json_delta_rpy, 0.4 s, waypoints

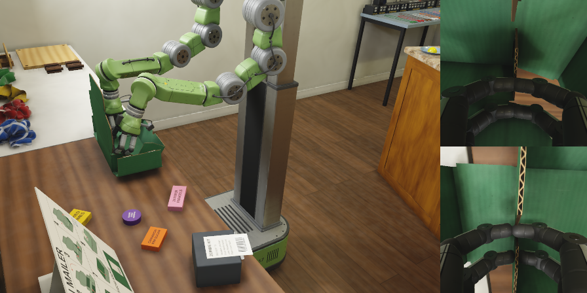R 539 -107 33, 0 0 -100, -1 100 0, 0, tips 19 -8 131, 18 6 131, -18 11 130, -18 -6 130. L 602 129 75, 47 0 -88, 0 100 0, 0, tips 18 5 129, 18 -5 129, -18 -4 130, -18 5 130. Base. Camera 912 1332 800, -45 -74 -50, -87 50 3

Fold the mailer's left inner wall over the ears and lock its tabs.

{"right": {"position": {"x": 0.0, "y": 0.0, "z": -26.0}, "rotation": {"roll": 0.2, "pitch": 0.4, "yaw": 0.6}, "thumb": {"thumb_x": 0.0, "thumb_y": 0.6, "thumb_z": -1.2}, "index": {"index_x": 0.0, "index_y": -2.5, "index_z": -2.0}, "middle": {"middle_x": 0.0, "middle_y": -2.6, "middle_z": -1.2}, "ring": {"ring_x": 0.0, "ring_y": 1.9, "ring_z": -1.7}}, "left": {"position": {"x": 0.6, "y": 1.1, "z": -7.6}, "rotation": {"roll": 0.1, "pitch": 0.2, "yaw": 0.1}, "thumb": {"thumb_x": 0.1, "thumb_y": -14.2, "thumb_z": -9.7}, "index": {"index_x": 0.0, "index_y": 21.6, "index_z": -16.3}, "middle": {"middle_x": 0.0, "middle_y": 22.1, "middle_z": -17.3}, "ring": {"ring_x": 0.0, "ring_y": -22.5, "ring_z": -17.3}}, "base": {"forward": 0.0, "left": -0.2, "turn_left": -0.1}}
